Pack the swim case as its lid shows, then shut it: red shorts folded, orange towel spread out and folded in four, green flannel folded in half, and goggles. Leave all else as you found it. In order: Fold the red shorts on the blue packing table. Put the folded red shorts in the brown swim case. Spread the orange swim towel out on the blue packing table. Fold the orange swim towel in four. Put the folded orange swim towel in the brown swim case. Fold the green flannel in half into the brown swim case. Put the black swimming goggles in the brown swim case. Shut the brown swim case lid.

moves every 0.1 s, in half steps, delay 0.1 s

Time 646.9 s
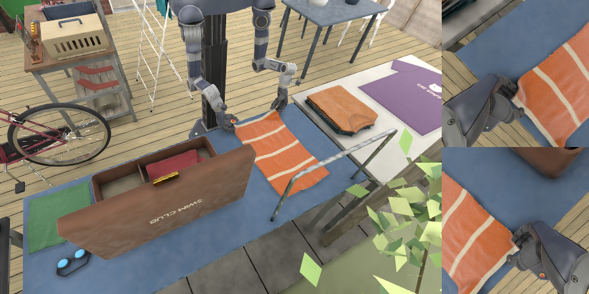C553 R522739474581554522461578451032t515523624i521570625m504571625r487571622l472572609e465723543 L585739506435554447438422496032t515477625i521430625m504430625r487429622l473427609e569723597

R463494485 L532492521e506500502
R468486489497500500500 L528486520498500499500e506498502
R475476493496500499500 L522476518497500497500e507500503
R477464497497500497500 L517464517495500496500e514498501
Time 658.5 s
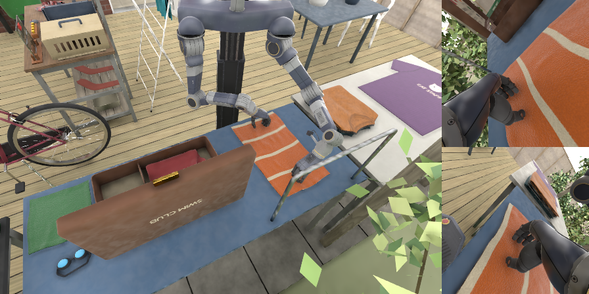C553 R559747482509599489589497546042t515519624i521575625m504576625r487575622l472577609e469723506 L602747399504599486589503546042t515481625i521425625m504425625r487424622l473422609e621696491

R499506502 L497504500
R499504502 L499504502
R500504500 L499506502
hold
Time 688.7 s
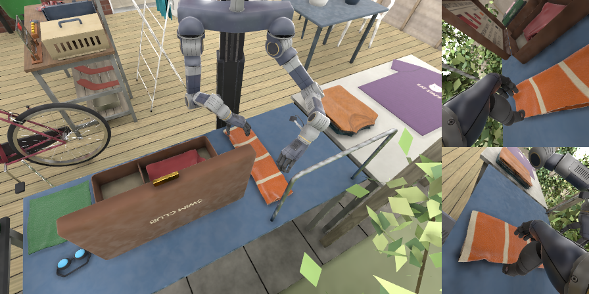C553 R527729451505600492600496508076t515501624i521592625m504592625r488592622l472593608e467722503 L580721400498599483581512557042t515482624i521425625m504424625r487424622l473422609e623696494

R519494482503524500500 L546476555501494506500
R519496482503524500500 L544478557499494504500
R519496482503524500500 L543476555499492504500
R519494482502524501500 L541476557501492506500e510506552
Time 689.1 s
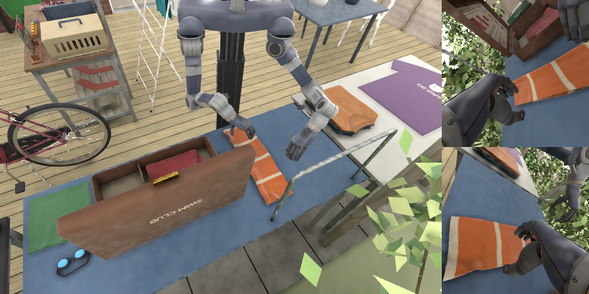C553 R532728446503600494599496488076t515501624i521592625m504592625r488592622l472593608e468722500 L591716413495598482577515562042t515482624i521425625m504424625r487424622l473422609e625700507

R519496482502526501500 L541478557502492504500
R519498482503526500500 L539480557500492503500
R519498482503526497500 L536480557499490504500
R518498481503528497500 L536480557499488504500
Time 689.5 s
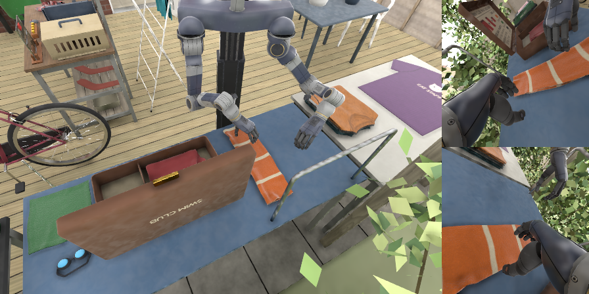C553 R537728442502600496595497469076t515501624i521592625m504592625r488592622l472593608e470721498 L600711425493598481572518567042t515482624i521425625m504424625r487424622l473422609e624702519

R517500483503528497500 L535480559502488504500
R518500481503528497500 L532480562502488504500
R519500482501528498500 L531482564499488504500e488508547
R519500482501528498500 L531482564499490504500
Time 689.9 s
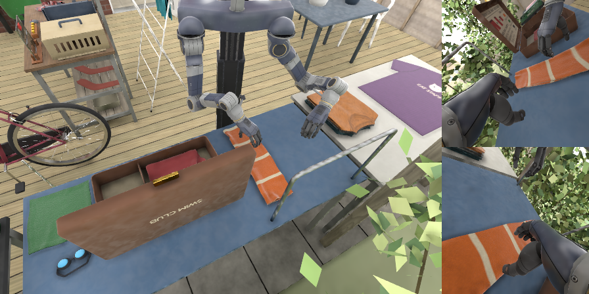C553 R542728438503600498586496449076t515501624i521592625m504592625r488592622l472593608e472720496 L608707438492598480565521573042t515482624i521425625m504424625r487424622l473422609e621705529

R519500482503528497500 L527482565502490504500
R518502481503530497500 L524482566502488504500e472516529
R516502480503530497500 L524484566501488506500e464524519
R517504483503528497500 L524484569499488504500e463524511
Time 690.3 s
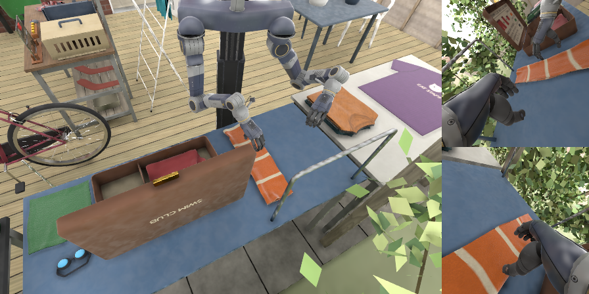C553 R546728433504600499572496431076t515501624i521592625m504592625r488592622l473593608e475719493 L614703453490597479557523579042t515482624i521425625m504424625r487424622l473422609e615709537

R517504483503528497500 L523484570500488503500e465522508
R518502481504528498500 L520486570502488504500e469518503
R518504481504528498500 L517486571501490506500e471516497
R517504483501526498500 L517488565501490506500e476514491
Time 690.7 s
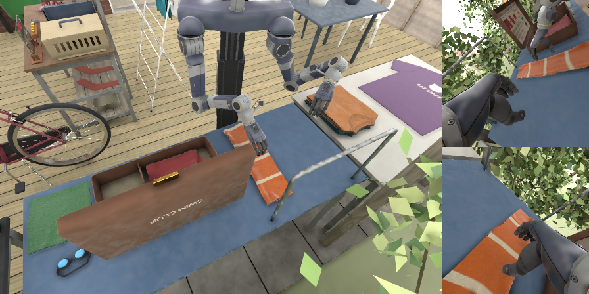C553 R551729429506600501555498416076t515501624i521592625m504592625r488592622l473593608e479717490 L619700468489597477548525584042t515482624i521425625m504424625r487424622l473422609e607714538

R509502489498516499500 L508492540e488508493
hold
R497500503500500500500 L499498502501500498500
hold
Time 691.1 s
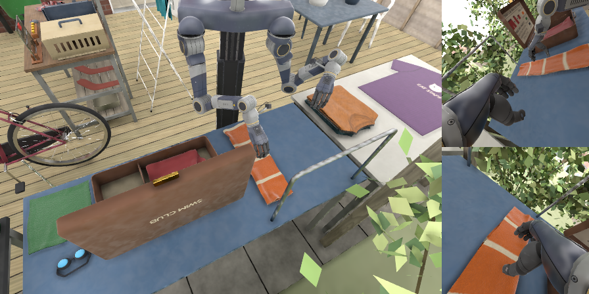C553 R553730427507600501546498411076t515501624i521592625m504592625r488592622l473593608e480717489 L621699475488597477545526585042t515482624i521425625m504424625r487424622l473422609e605715537

R497502500500500500500 L497498500500500500500
R496522499500504500500
R491542498500506500500
R493544499499506502500 L497500503
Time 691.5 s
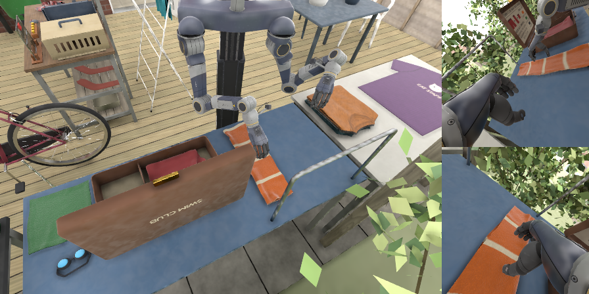C553 R552734426506600501545498411076t515501624i521592625m504592625r488592622l473593608e479718491 L621699475488597477545526586042t515482624i521425625m504424625r487424622l473422609e605715537

R493538499500506503500
R497530500
R499526502500502500500 L499498502
R497522503
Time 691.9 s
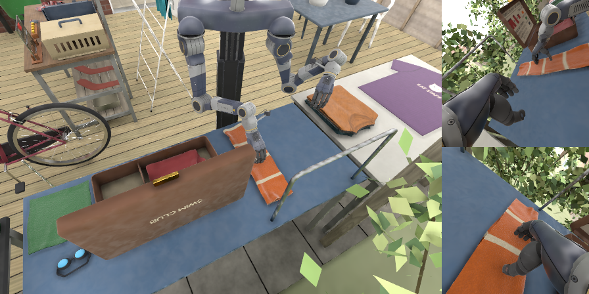C553 R552742426505600501542499409076t515501624i521592625m504592625r488592622l473593608e478718493 L621699475488597477545526586042t515482624i521425625m504424625r487424622l473422609e605715537

R497518503
R497514500
R497508500
R499502502
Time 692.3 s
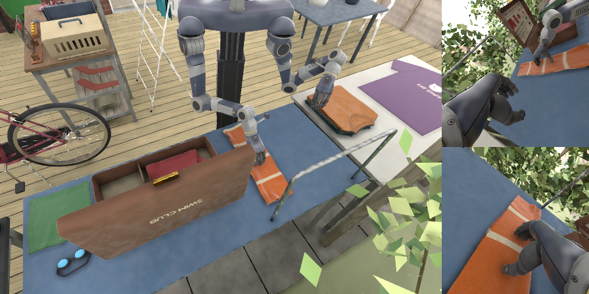C553 R551746426505600501541499409076t515501624i521592625m504592625r488592622l473593608e478719494 L621699475488597477545526586042t515482624i521425625m504424625r487424622l473422609e605715537

R499500502
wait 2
R499500502
R499502502
R499506502
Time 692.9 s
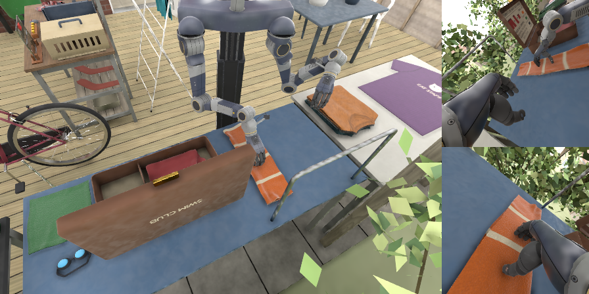C553 R552747426505600501541499409076t515501624i521592625m504592625r488592622l473593608e478719494 L621699475488597477545526586042t515482624i521425625m504424625r487424622l473422609e605715537

R499506502
R499506502
hold
R497506503
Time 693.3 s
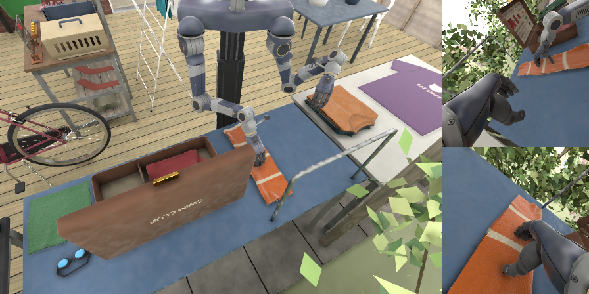C553 R552747426505600501541498409076t515501624i521592625m504592625r488592622l473593608e478719495 L621699475488597477545526585042t515482624i521425625m504424625r487424622l473422609e605715537

hold
Rm499501500
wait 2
Rt500506500i500494500m500495500r500496500l500495501
R499506502
Ri500494500m500495500r500495500l500495501
R497506503t500506500i500494500m500495500r500495500l499499499
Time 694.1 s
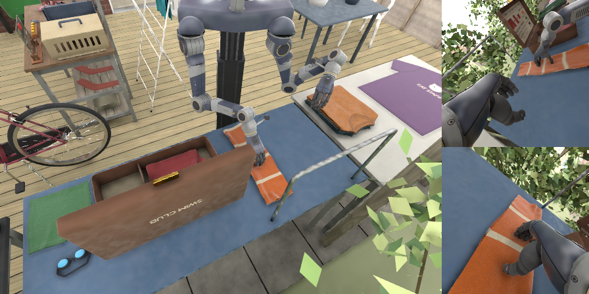C553 R552747426505600501541498409069t515504624i521587625m504589625r488589622l473584610e478719495 L621699475488597477545526586042t515482624i521425625m504424625r487424622l473422609e605715537

Rt500506500i500494500m500495500r500495500l499501499
Ri500494500m500495500r500495500l499503498
Rt500506500i500495500m500495500r500495500
R497508503t500506500i500495500r500495500l499504498
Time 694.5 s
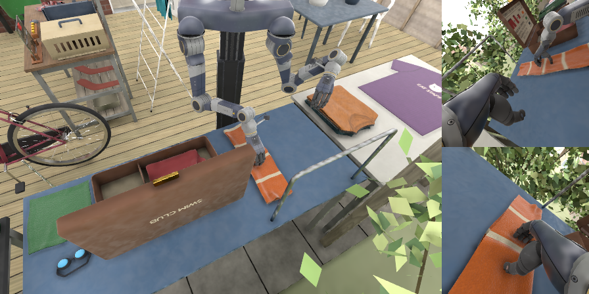C553 R552747426505600501541498409060t515507624i521582625m504583625r488583622l473582611e478719495 L621699475488597477545526585042t515482624i521425625m504424625r487424622l473422609e605715537

Rt500506500i500495500m500496500r500495500l499508498
Rt500506500i500495500m500496501r500495500
R496506505t500506500i500495500m500496501r500495500
Rt500506500i500495500m500496500r500495500
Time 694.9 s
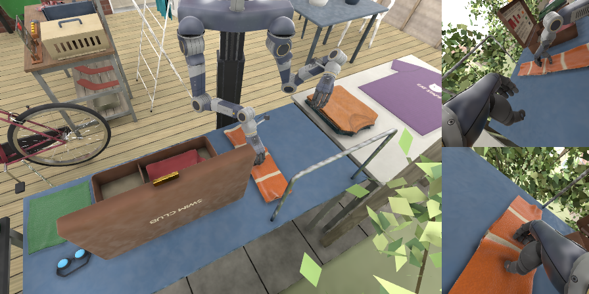C553 R552747426505600501541498409052t515511624i520578625m504579625r488578622l472590609e478719495 L621699475488597477545526585042t515482624i521425625m504424625r487424622l473422609e605715537

Rt500505500i501495500m500495500r500495500
Rt500505500i501495500r500495500
Rt500505500i500495500m500496500r500494500
Ri500495500m500496500r500494500
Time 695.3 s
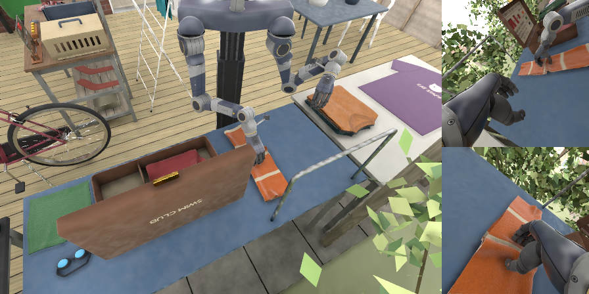C553 R552747426505600501541498409044t515514624i521573625m504574625r488572622l472590609e478719495 L621699475488597477545526585042t515482624i521425625m504424625r487424622l473422609e605715537

Rt500505500i500495500m500496500r500494500
Ri500495500m500496501r500494500
Rt500505500i500495500m500496501r500494500
Ri500494500m500496501r500494500
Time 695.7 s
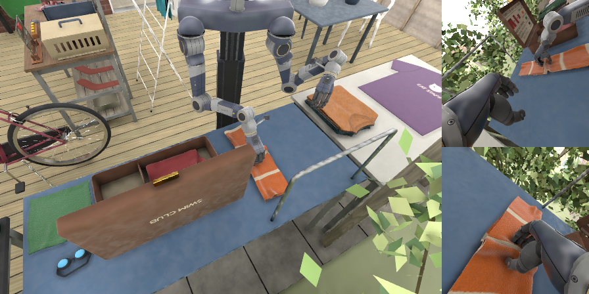C553 R552747426505600501541498409037t515517624i521568626m504570625r488565622l472590609e478719495 L621699475488597477545526585042t515482624i521425625m504424625r487424622l473422609e605715537

Rt500505500i500494500m500495500r500494499
Rt500505500i500494500m500495500r500494499
Rt500505500i500493499m500495500r500494500
Rt500506500i500493499m500495500r500495500
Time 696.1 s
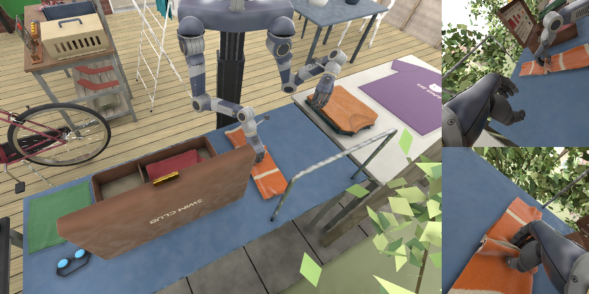C553 R552747426505600501541498409029t515519624i521562626m504564625r488558622l472590609e478719495 L621699475488597477545526585042t515482624i521425625m504424625r487424622l473422609e605715537

Ri500493499m500495500r500495500
Rt500507500m500495500r500494500
R497506503t500502500i500494500m500495500r500494500
Ri500494500m500495500r500494499
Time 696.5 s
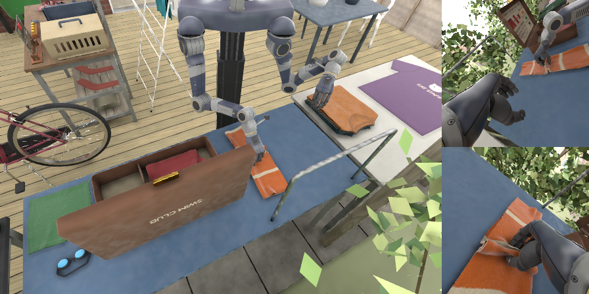C553 R552747426505600501541499409022t514521625i521557626m504559625r487552622l472590609e478719495 L621699475488597477545526585042t515482624i521425625m504424625r487424622l473422609e605715537

Ri500494499m500495500r500494499
Ri500492499m500495500
Rm500495500
Ri500494499m500495500
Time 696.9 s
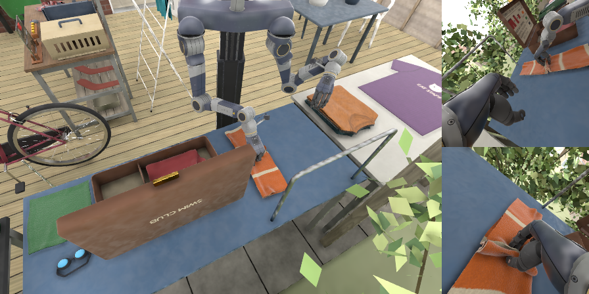C553 R552747426505600501541498409018t514520625i522552626m504554626r487548622l472590609e478719494 L621699475488597477545526586042t515482624i521425625m504424625r487424622l473422609e605715537

Ri499495498m500494499
Rm500494499
Rt501515497i499494498m500497498
Rt503532491i499488494m500494496l501499500
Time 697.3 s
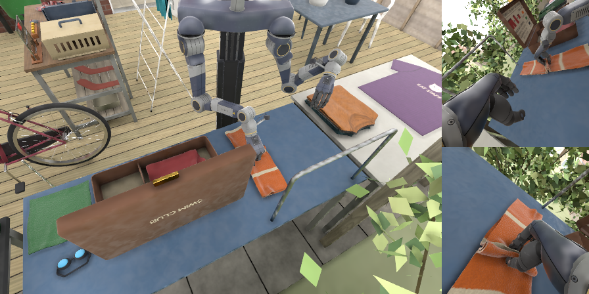C553 R552747426505600501541498409014t514519625i521547625m504550626r487547622l472590609e478719494 L621699475488597477545526586042t515482624i521425625m504424625r487424622l473422609e605715537

Rt505546483i498480490m501490494
Rt506546480i498477488m501489494l500498501
Rt507544480i500476487m501488494l500497501
Rt506544480i498476487
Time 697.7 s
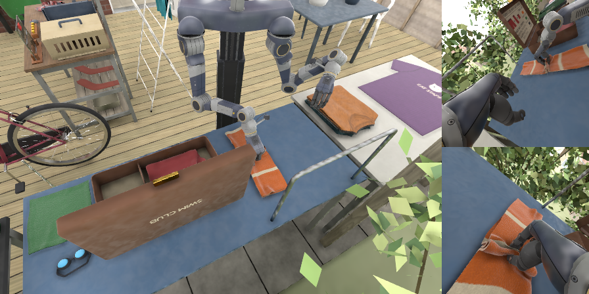C553 R552747426505600501541499409009t514525624i521548625m505550625r487547622l472588610e478719495 L621699475488597477545526585042t515482624i521425625m504424625r487424622l473422609e605715537

Rt506545479m501486493l500499500
Rt506545479
Rt506546479
R497506503m503486493l500499500
hold
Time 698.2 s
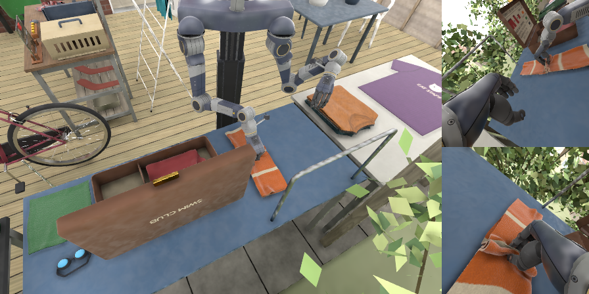C553 R552747426505600501541499409008t514526624i521549625m502549625r487547622l472587610e478719494 L621699475488597477545526585042t515482624i521425625m504424625r487424622l473422609e605715537

Rt506546478
R497504503t506546478
hold
R499506502
hold
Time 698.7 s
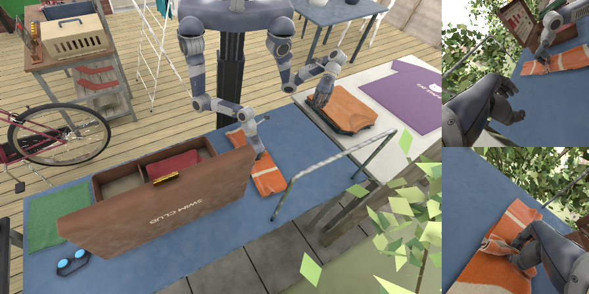C553 R552747426505600501541499409008t514526624i521549625m505549626r487547622l472585610e478719495 L621699475488597477545526585042t515482624i521425625m504424625r487424622l473422609e605715537

hold
hold
R497504503
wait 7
R499506502
hold
hold
hold
hold
hold
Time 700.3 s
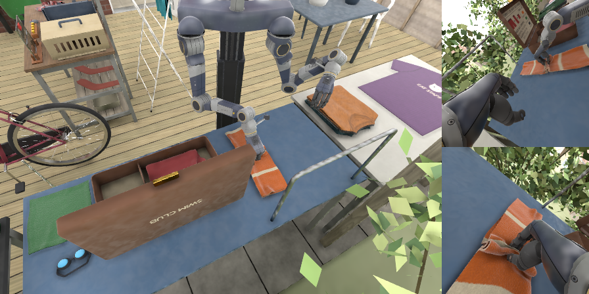C553 R551747426505600501541499409008t514526624i521549625m505549626r487547622l472585610e478719494 L621699475488597477545526586042t515482624i521425625m504424625r487424622l473422609e605715537

R497504503
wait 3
R497496503e499494502 L497490503e500492500
R499482502e499478502 L499476502e500478500
R499464502e499464502 L499460502e501462498
